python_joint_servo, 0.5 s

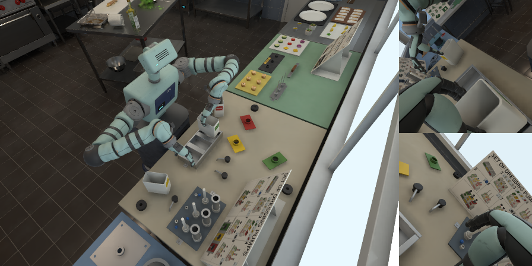R joints 68 96 -33 132 107 -92 87, 464 -282 152, 0 0 -100, 100 0 0, 81, tips 13 -10 103, 18 89 104, 3 90 105. L joints 106 47 -64 104 135 -84 14, 430 -17 160, -5 13 -99, 3 99 12, 53, tips 13 -7 105, 20 -72 106, 5 -72 105. Torso joints 168. Base. Camera 879 -683 1019, -39 51 -77, 84 54 -7
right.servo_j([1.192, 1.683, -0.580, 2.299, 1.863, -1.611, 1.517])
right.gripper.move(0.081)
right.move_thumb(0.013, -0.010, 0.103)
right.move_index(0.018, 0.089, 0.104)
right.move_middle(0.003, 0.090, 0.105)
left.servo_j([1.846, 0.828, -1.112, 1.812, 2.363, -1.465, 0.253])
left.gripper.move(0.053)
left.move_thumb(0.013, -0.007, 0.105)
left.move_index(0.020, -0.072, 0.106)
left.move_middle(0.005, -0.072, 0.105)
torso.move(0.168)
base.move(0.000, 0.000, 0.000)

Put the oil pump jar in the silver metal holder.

left.servo_j([1.826, 0.814, -1.120, 1.800, 2.345, -1.464, 0.234])
left.gripper.move(0.038)
left.move_thumb(0.013, -0.026, 0.103)
left.move_index(0.020, -0.065, 0.106)
left.move_middle(0.005, -0.059, 0.103)
